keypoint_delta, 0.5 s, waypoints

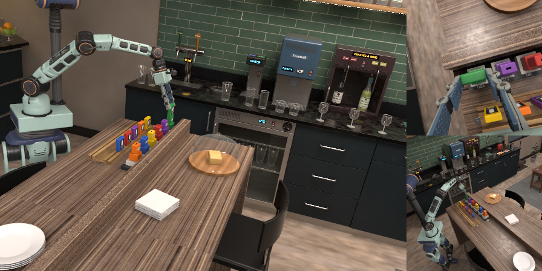R -101 659 1958, 35 93 -9, -28 1 -96, 49. Base. Camera 842, 5 39 92, 99 -12 0

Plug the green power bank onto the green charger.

R500497500502500512495500488 B500500500
